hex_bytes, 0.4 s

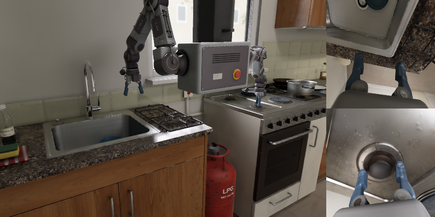R 673 433 1567, 0 100 0, 19 0 98, 63. L -154 238 1123, 0 100 0, 87 0 49, 72. Base. Camera 616, -1 28 96, 100 2 0

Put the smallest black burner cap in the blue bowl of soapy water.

800800800800800800C72800800800800800800000800800800
